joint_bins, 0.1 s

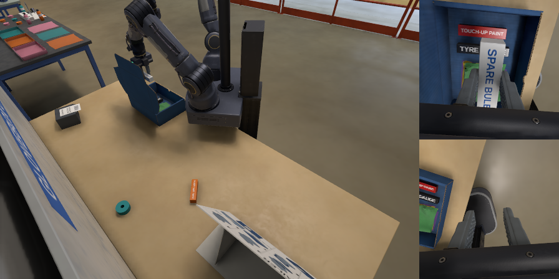R joints -12 14 -18 90 -16 75 8, 445 -307 1147, 0 0 -100, -17 -98 0, 38. L joints -28 47 7 91 -26 57 17, 442 -37 1002, -1 0 -100, -56 -83 1, 27. Torso joints 587. Base. Camera -198 1098 1675, 18 -69 -70, -98 -19 -6

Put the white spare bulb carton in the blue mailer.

128 128 128 128 128 128 128 87 129 131 127 129 127 123 128 44 128 128 128 128
